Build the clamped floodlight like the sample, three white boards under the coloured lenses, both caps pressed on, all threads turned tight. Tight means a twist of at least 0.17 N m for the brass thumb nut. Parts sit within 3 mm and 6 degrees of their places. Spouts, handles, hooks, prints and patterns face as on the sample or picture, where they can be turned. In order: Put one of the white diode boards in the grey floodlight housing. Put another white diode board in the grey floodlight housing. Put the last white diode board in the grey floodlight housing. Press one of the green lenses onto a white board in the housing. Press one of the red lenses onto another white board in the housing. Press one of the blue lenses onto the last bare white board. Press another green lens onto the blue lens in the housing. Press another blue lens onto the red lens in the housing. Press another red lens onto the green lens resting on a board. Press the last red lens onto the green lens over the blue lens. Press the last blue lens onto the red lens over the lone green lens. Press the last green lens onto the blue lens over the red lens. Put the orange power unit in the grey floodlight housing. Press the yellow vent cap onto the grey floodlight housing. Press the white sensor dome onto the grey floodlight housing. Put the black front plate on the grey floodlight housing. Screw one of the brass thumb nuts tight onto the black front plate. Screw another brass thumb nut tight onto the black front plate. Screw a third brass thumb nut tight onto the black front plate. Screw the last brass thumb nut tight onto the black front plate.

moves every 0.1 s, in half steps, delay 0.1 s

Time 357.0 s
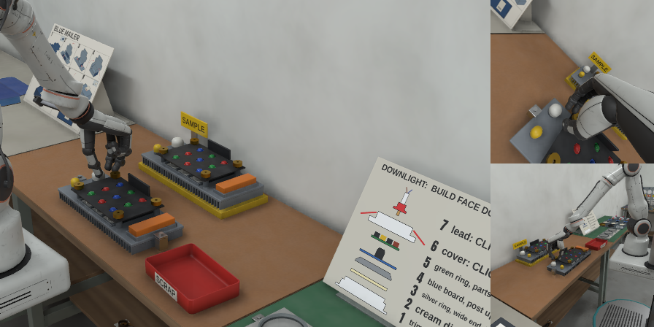C525 R411705695501600500559499581024t523545676i533589678m510592679r486557594l469556584e379569594

R529506485500502502500m499496498
R514502490
hold
R501498498m500500501
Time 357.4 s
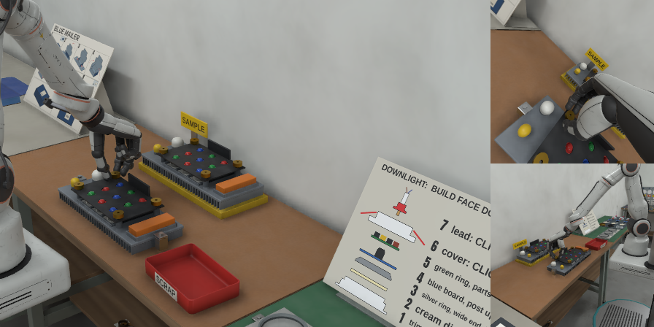C525 R416707693500600500559500580023t522544677i533589678m509589677r486557594l469556584e381569594

hold
Rt500505500i500496500m500497500
R501500498500502500500i500495500m500495500
R502502500500506500500t500505500m500495500
R500500500500508500500t500505498i500498499m500498499
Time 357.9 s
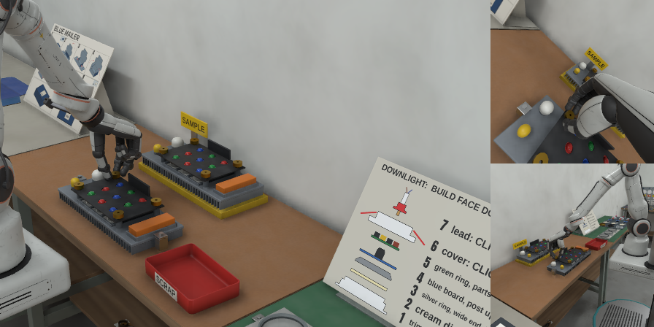C525 R417707693500600500560500580019t522546677i534586678m509587678r486557594l469556584e381569594

R500500498498508499500t502521493i499492497m500492496r500500497l501500498
R500502498500508498500t504535486i497486494m499486492r500500496l501501496
R501500498500512500500t505540483i497482493m499481491r500500496
R501500498500516500500r500500496l501501496
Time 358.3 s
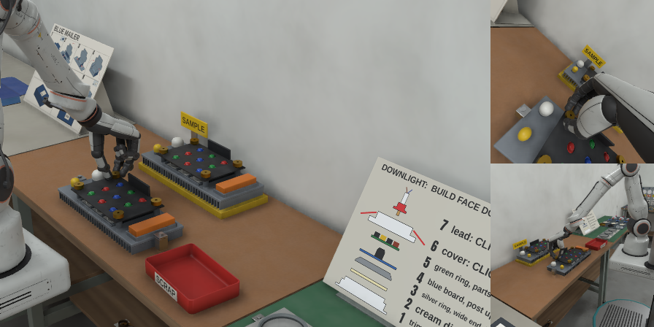C525 R416707693501600500566500575015t521548676i534585677m509586678r486557591l470556581e380570595

R502500500500522500500r500500496l501501497
R501498498500526500500r500501496l501501497
R501498498500530500500m499481491r500501496l500501497
R501500498500532500500t505537485i496485495r500501496l500501497
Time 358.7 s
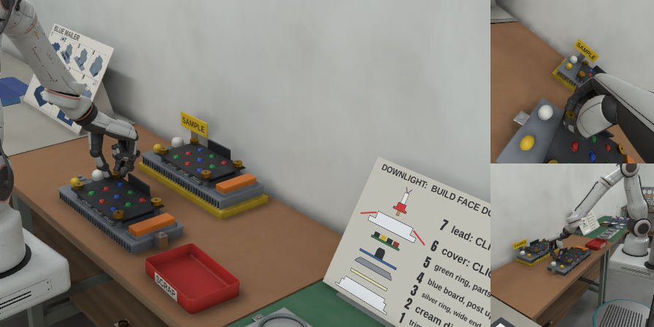C525 R416707694501600500578500563014t521549676i534583677m509587678r486557586l470558578e379570597

R501500498500532500500t504533487i497487495m499483492r500501496l500501497
R501500498498530500500r500501496l500501497
R501500496498530500500t505536485i497485494m499481491l500501497
R501500496500530500500t506538484m499480491r499502498
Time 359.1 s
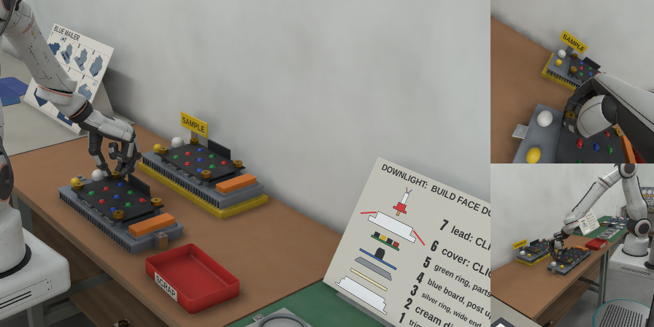C525 R417707694500600500590500543014t520549676i534583677m509587678r486558581l469559574e378572601

R501500496500532500500t507538484m499479490
R501500496498532500500r499502499
R501500496498532500500
R501500494498532500500
